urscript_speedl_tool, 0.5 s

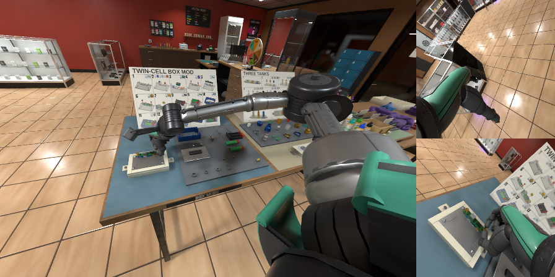R -156 364 397, -4 100 4, -61 -5 79, 1, tips 20 35 105, 19 58 108, 7 44 72, -10 41 65, -21 40 59. L -543 102 -3, 0 100 0, 95 0 -31, 96, tips 15 12 123, 21 -106 124, 4 -106 125, -13 -107 122, -28 -104 102. Base. Head -40 30. Camera 400, 5 58 81, 100 -9 0

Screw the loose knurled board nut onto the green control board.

speedl(in_tool([0.000, 0.000, 0.000, 0.00, 0.00, 0.00]), a=5) # right
rq_move(255) # right
set_thumb([-0.025, 0.007, 0.001]) # right
set_index([0.017, -0.009, 0.000]) # right
set_middle([0.000, 0.000, 0.000]) # right
set_ring([0.000, 0.000, 0.000]) # right
set_little([0.000, 0.000, 0.000]) # right
speedl(in_tool([0.000, 0.000, 0.000, 0.00, 0.00, 0.00]), a=5) # left
rq_move(0) # left
set_thumb([0.000, 0.000, 0.000]) # left
set_index([0.000, 0.000, 0.000]) # left
set_middle([0.000, 0.000, 0.000]) # left
set_ring([0.000, 0.000, 0.000]) # left
set_little([0.000, 0.000, 0.000]) # left
set_base([0.000, 0.000, 0.000])
set_head([0.00, 0.00])
